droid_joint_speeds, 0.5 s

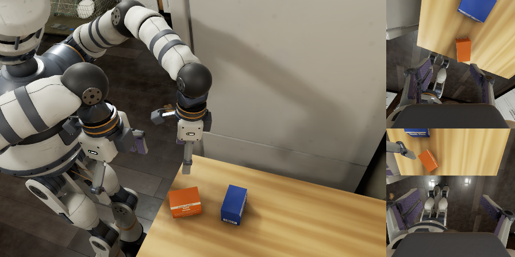R joints 150 33 64 94 -51 -92 52, 373 -161 269, 0 0 -100, 0 -100 0, 120. L joints 137 -8 41 54 -20 -84 60, 440 -6 178, -17 -6 -98, 39 -92 -1, 84. Torso joints 430. Camera 684 -447 781, -31 63 -72, 93 35 -9

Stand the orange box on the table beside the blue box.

[0.00, 0.00, 0.00, 0.00, 0.00, 0.00, 0.00, 0.00, -0.39, -0.24, -0.09, -0.41, 0.06, 0.04, 0.16, 0.30, 0.000]
